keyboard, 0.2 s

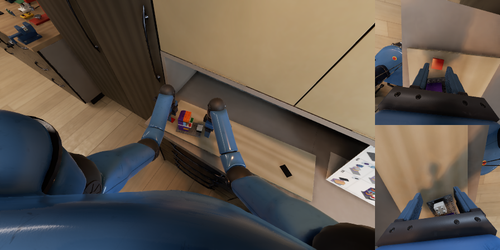R 132 756 418, 0 100 0, -47 0 -88, 77. L -102 782 528, 0 100 0, 53 0 85, 41. Base. Camera 1596, 0 86 51, 100 0 0

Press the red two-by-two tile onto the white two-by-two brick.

R> d39 r1 s22 e7
